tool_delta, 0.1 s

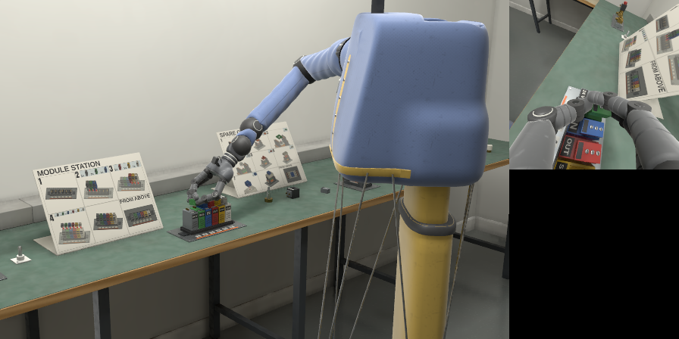R -201 729 2350, -59 66 -45, -75 -24 62, 7, tips 0 -13 173, 15 -2 168, -15 36 180. Base. Camera 853, 0 25 97, 100 -1 0

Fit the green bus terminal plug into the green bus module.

R500496502491497499493t500521489i500503502m500460487 B500500500
